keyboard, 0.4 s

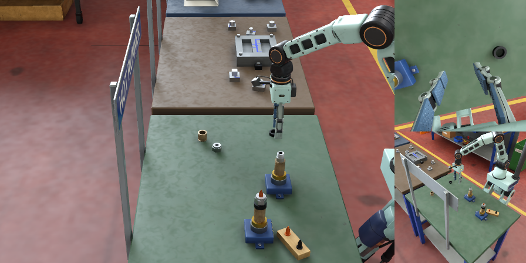R 267 1075 1668, 1 100 0, 3 0 100, 60. Base. Camera 1179, 0 55 84, 100 1 0

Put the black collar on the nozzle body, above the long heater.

> d6 f42 w81 q1
